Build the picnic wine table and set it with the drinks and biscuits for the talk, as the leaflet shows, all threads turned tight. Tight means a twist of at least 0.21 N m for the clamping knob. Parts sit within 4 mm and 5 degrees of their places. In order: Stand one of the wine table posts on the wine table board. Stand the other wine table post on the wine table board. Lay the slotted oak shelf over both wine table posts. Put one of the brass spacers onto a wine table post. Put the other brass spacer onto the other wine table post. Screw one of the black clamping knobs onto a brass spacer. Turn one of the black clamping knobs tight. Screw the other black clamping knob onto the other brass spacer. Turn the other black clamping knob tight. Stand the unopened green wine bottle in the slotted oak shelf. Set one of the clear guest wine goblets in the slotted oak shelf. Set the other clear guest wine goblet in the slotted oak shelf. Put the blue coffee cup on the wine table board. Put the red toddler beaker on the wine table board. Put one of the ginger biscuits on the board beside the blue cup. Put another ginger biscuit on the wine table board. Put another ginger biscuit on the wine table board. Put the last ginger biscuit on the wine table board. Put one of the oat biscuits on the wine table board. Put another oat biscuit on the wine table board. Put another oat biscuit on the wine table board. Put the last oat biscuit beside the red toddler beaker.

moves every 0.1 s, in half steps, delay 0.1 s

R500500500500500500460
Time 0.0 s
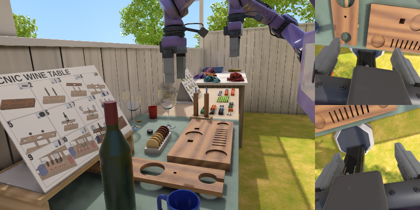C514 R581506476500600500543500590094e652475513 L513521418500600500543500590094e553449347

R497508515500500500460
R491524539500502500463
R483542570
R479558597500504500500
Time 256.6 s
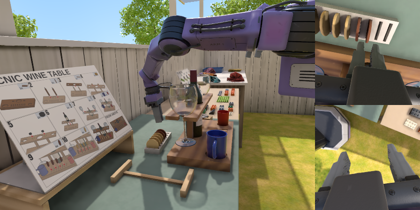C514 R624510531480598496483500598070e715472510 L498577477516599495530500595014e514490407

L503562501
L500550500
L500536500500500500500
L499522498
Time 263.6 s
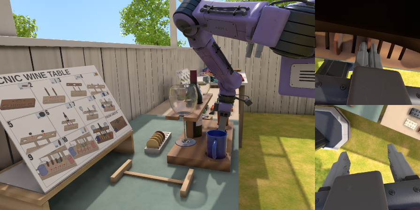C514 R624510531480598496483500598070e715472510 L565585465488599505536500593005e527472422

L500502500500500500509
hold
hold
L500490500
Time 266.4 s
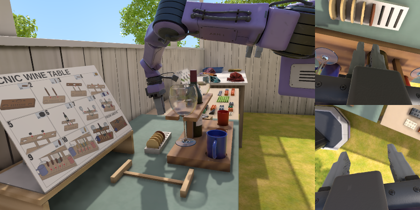C514 R624510531480598496483500598070e715472510 L499568470517598494530500595014e511483400

L487544509
hold
hold
hold
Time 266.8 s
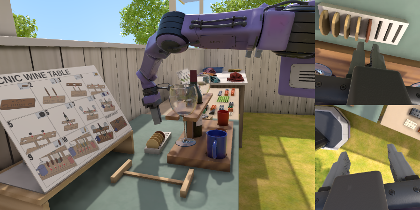C514 R624510531480598496483500598070e715472510 L496575472518598494530500595014e512486403

L502522499501500502500
L502544499501502502500
L504560498
L502558499e503534510
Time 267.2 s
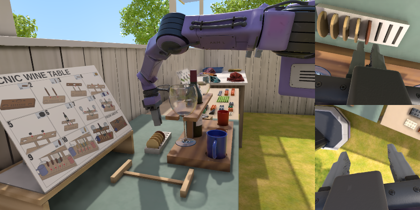C514 R624510531480598496483500598070e715472510 L497578472517598495530500595014e512488403

L500548500501500502500e504530507
L500536500e502526504
L500520500e501514502
L500510500
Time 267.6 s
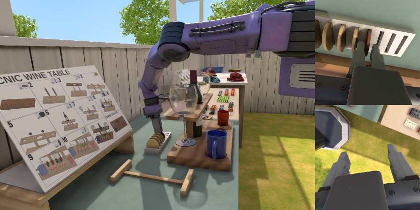C514 R624510531480598496483500598070e715472510 L497588472516599495531500595014e513494405

hold
hold
hold
L502500499500500500497
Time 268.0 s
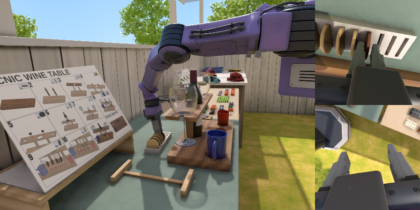C514 R624510531480598496483500598070e715472510 L497588472516599495531500595014e513494405

hold
L500500500500500500497
hold
L500500500500500500497
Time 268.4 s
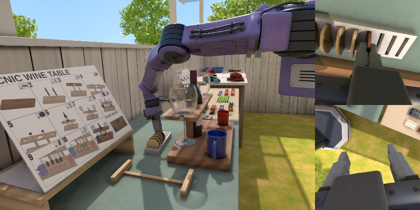C514 R624510531480598496483500598070e715472510 L497588472516599495531500595006e513494405

hold
hold
hold
L499486498
L500464500500500500507
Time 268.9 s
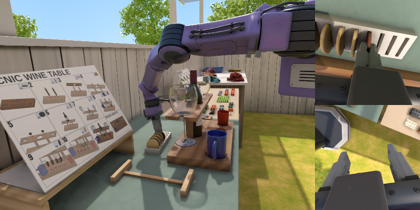C514 R624510531480598496483500598070e715472510 L497588472516599495531500595005e513494405

L501434502
L507408505
L516388512e498440483
L529378521501500502500e501434486
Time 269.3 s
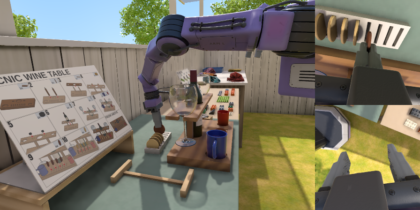C514 R624510531480598496483500598070e715472510 L498575472516599495531500595005e512485402

L542376532502498504500e508434494
L554378541503498505500e514434506
L565386549503498505500e522438515
L574392553503498505500e527440522
